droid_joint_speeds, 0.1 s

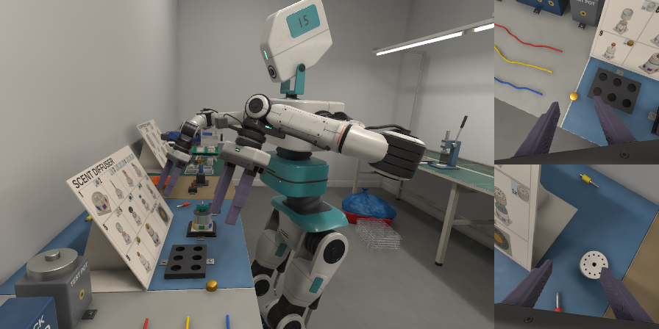R joints 82 50 -90 116 -119 74 62, 509 -181 76, 42 7 -90, 15 -99 -1, 84. L joints 82 74 -68 127 -103 93 64, 437 333 179, 36 8 -93, 23 -97 0, 60. Torso joints 353. Base. Camera 641 918 449, -39 -89 -24, -92 39 5

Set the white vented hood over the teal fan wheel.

[-0.07, 0.05, -0.01, -0.20, 0.00, -0.06, -0.09, 0.34, 0.00, 0.00, 0.00, 0.00, 0.00, 0.00, 0.00, 0.53, 0.000, 0.000, 0.000, 0.00]
